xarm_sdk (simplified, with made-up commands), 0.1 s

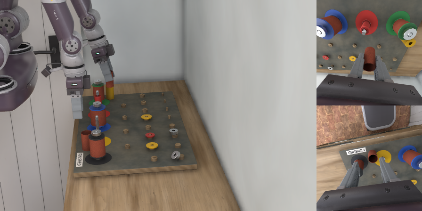R 300 -172 162, 0 0 -100, 0 100 0, 52. L 401 129 165, 25 -4 -97, 16 99 0, 29. Base. Camera 428 -1650 798, 8 92 -39, 100 -10 -2
right.set_servo_cartesian([299.5, -172.3, 161.7, -180.0, 0.0, -179.9])
right.set_gripper_position(469)
left.set_servo_cartesian([400.6, 129.5, 165.2, 179.7, 14.7, 170.7])
left.set_gripper_position(262)
base.move(0.0, 0.0, 0.0)

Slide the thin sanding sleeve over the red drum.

right.set_servo_cartesian([299.5, -172.3, 161.8, -179.9, 0.1, -179.9])
left.set_servo_cartesian([363.5, 116.3, 164.6, 180.0, 14.2, 167.3])
left.set_gripper_position(223)
base.move(-0.1, -0.1, 0.0)
